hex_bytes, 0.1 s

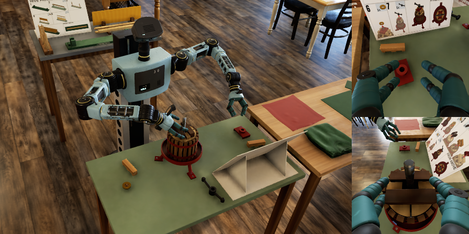R 70 1048 1251, 70 62 36, 45 1 -89, 74, tips 19 -47 132, 19 43 133, -19 57 131, -19 -55 131. L 424 1175 1545, 13 64 -76, -98 0 -17, 39, tips 19 28 131, 19 -28 131, -19 -29 131, -19 29 131. Base. Camera 2046, 3 62 78, 100 -5 0

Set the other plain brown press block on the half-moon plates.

7FD7F981080080080057C800800800800800800800800800800800800800800800800800800A6A800800800800800800800800800800800800800800800
